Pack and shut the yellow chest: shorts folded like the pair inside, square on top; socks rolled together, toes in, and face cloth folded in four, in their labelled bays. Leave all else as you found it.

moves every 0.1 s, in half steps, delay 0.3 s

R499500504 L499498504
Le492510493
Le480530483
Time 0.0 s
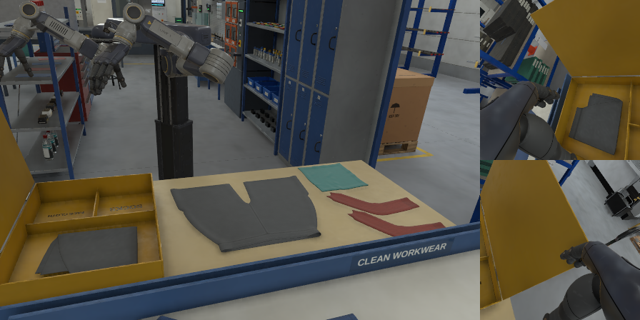C524 R295573568500600500447500415096t515488623i521606624m504606625r487607622l472604602e372559592 L394570527500600500553500585096t515512623i521394624m504394625r487393622l472396602e478553547

Le476540479
hold
Le490510494
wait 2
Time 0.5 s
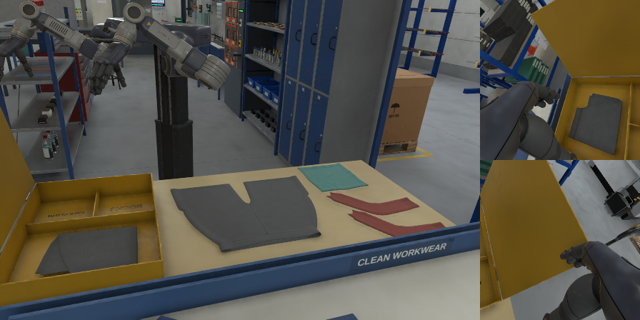C524 R294573568500600500447500415096t515488623i521606624m504606625r487607622l472604602e372559592 L393570527500600500553500585096t515512623i521394624m504394625r487393622l472396602e475559544

hold
hold
B500500502
B498501509
B495503519
B493505530
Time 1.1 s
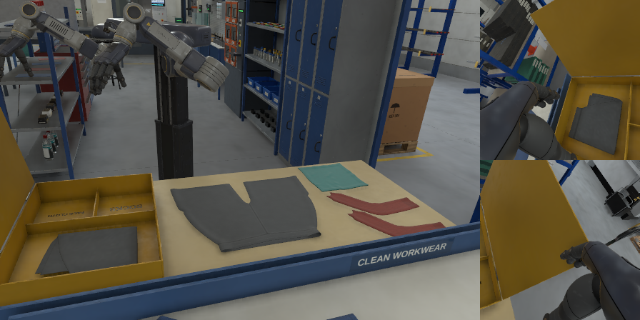C524 R295573568500600500447500415096t515488623i521606624m504606625r487607622l472604602e372559592 L394570527500600500553500585096t515512623i521394624m504394625r488393622l472396602e474559544

B491507540
B488508549
B486509556
B485509563
B484510569
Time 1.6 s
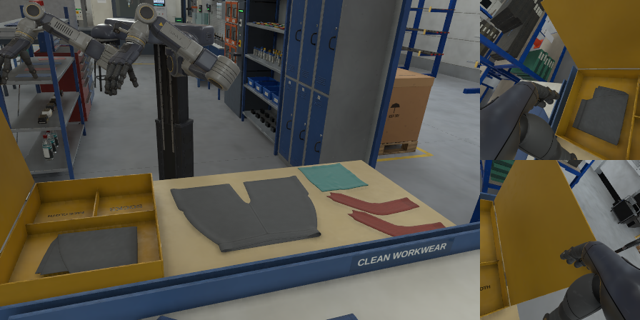C524 R308573559500600500457500410096t515488623i521606624m504606625r487607622l472604602e384559592 L410570529500600500544500590096t515512623i521394624m504394625r488393622l472396602e492559556

B482511574
B481511577
B481511578
B481511578
B482511577
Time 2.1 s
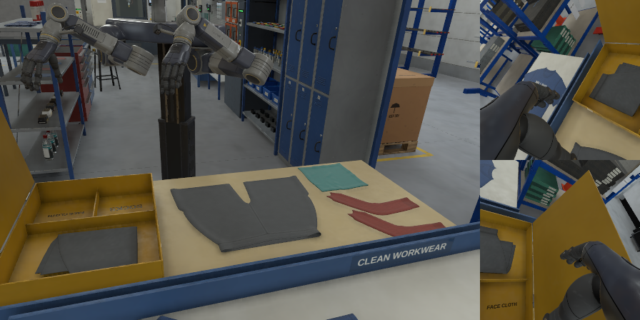C524 R344573543500600500481500402096t515488623i521606624m504606625r487607622l472604602e410559595 L451570541500600500519500598096t515512623i521394624m504394625r488393622l472396602e524559589

B483511574
B484510569
B484509563
B486509556
B489508548
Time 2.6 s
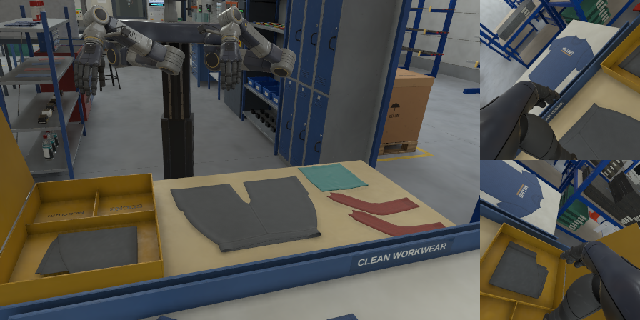C524 R388573538500600500510500401096t515488623i521606624m504606625r487607622l472604602e436559605 L492570567500600500490500599096t515512623i521394624m504394625r487393622l472396602e547559633

B491506539
B493504530
B496503519
B498501509
hold
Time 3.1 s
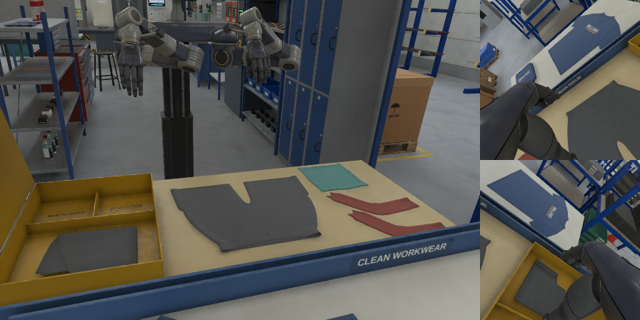C524 R417573542500600500529500404096t515488623i521606624m504606625r487607622l472604602e450559615 L513570589500600500471500596096t515512623i521394624m504394625r487393622l472396602e554559661

hold
R497498503
hold
hold
hold
